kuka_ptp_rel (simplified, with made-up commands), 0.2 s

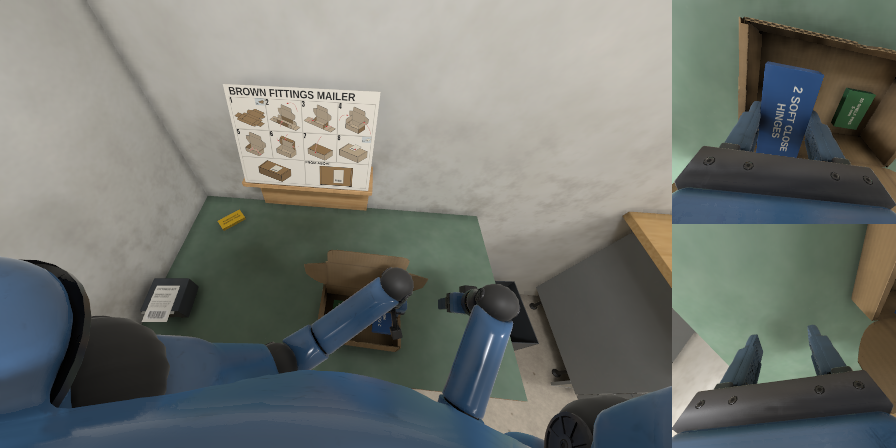R joints 19 -15 127 5 -98 -19, 375 -297 134, 27 1 -96, -1 100 0, 60. L joints -50 9 96 0 -105 51, 342 -97 92, 0 0 -100, -1 100 0, 56. Torso joints 760. Base. Head 8 55. Camera 101 10 876, 57 8 -82, 14 -99 0

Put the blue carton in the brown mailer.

R: PTP_REL {A1 -0.03, A2 -0.05, A3 0.06, A4 -0.01, A5 0.01, A6 0.02}
L: PTP_REL {A1 -0.10, A2 -0.57, A3 -4.72, A4 0.00, A5 5.30, A6 0.10}
L: GRIP(46.1)
